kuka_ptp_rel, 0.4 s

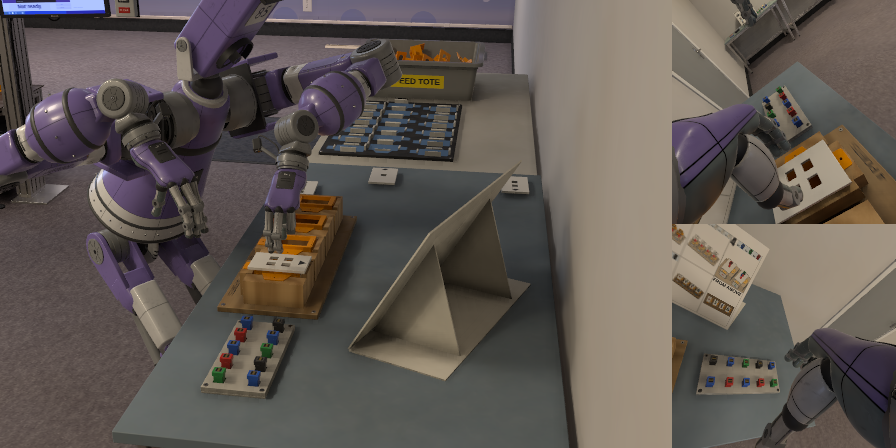R joints 118 90 -54 123 87 -85 33, 431 -360 248, 0 0 -100, 100 0 0, 96, tips 15 -12 123, 21 106 124, 4 106 125, -13 107 122. L joints 144 18 -106 114 77 -44 47, 431 -115 125, 0 0 -100, -51 86 0, 48, tips 15 -16 124, 23 -78 125, 7 -78 125, -10 -40 66. Torso joints 331. Base. Camera 1564 -1265 843, -60 70 -39, 76 65 0

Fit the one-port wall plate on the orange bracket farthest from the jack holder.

R: PTP_REL {A1 0.02, A2 0.05, A3 0.02, A4 0.05, A5 0.04, A6 0.00, A7 0.01}
L: PTP_REL {A1 0.40, A2 0.09, A3 0.22, A4 0.07, A5 0.59, A6 -0.15, A7 -0.22}
L: GRIP(48.0)
